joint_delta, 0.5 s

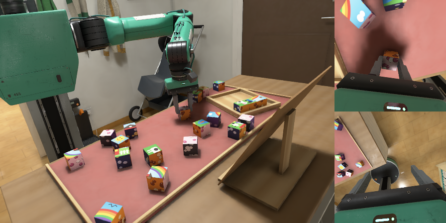R joints 115 45 -89 107 -67 102 -115, 515 -199 330, 0 0 -100, 0 -100 0, 110. L joints 99 89 -112 125 82 -80 21, 404 451 45, 0 1 -100, -27 -96 -1, 40. Torso joints 589. Base. Camera 1077 73 385, -83 38 -41, 46 88 -11

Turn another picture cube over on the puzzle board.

L518508529508526460495495 B500500500
